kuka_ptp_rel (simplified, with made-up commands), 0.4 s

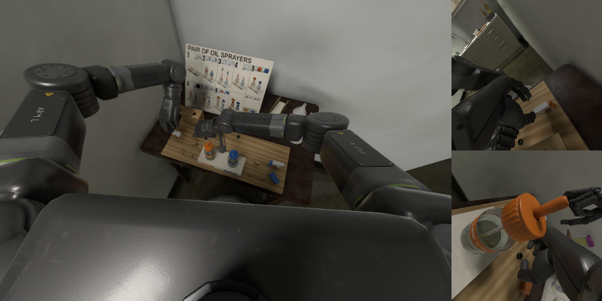R joints 62 8 -98 75 60 -31 -24, 439 130 786, 32 2 -95, -6 100 0, 14, tips 17 26 106, 18 66 107, 6 44 74, -10 40 66, -22 39 59. L joints 80 31 -105 67 103 -102 -160, 440 267 871, 0 0 -100, 96 -27 0, 32, tips 15 -23 124, 23 -70 125, 6 -70 125, -10 -40 66, -21 -39 59. Torso joints 356. Base. Head 4 64. Camera 58 6 1427, 44 3 -90, 6 -100 0

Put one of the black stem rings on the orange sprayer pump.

R: PTP_REL {A1 -0.06, A2 -0.17, A3 -0.18, A4 -0.06, A5 -0.20, A6 0.39, A7 -0.57}
R: GRIP(15.1)
L: GRIP(32.1)
